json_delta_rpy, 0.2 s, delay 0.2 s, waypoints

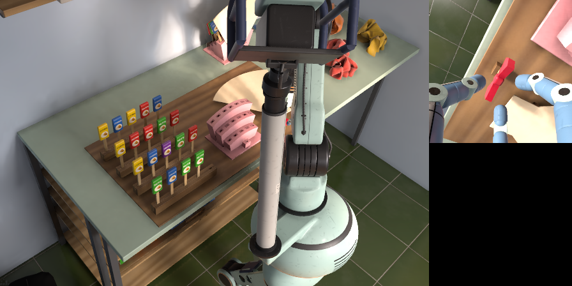R 254 -283 85, 1 -1 -100, 100 1 1, 42, tips 0 -29 147, 25 15 147, -25 15 146. Base. Camera -436 800 1242, 48 -50 -73, -67 -74 6

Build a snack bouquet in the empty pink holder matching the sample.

{"arm": {"position": {"x": 2.8, "y": 0.1, "z": -22.0}, "rotation": {"roll": -0.1, "pitch": 0.2, "yaw": 0.2}, "grip": 0.11, "thumb": {"thumb_x": 0.0, "thumb_y": 14.9, "thumb_z": -2.9}, "index": {"index_x": -14.7, "index_y": -8.9, "index_z": -3.7}, "middle": {"middle_x": 14.8, "middle_y": -9.0, "middle_z": -3.8}}, "base": {"forward": -0.7, "left": 0.3, "turn_left": 0.0}}
